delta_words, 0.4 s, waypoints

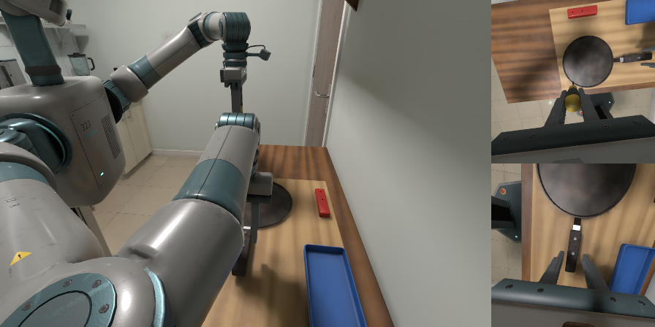R -17 412 387, 0 100 0, 99 0 -15, 45. L -30 240 704, 0 100 0, -12 0 -99, 29. Base. Camera 505, -1 49 87, 100 2 0

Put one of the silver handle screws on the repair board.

R down 16 away 1 close 23 L right 0 tipaway 0 close 29 B500500500
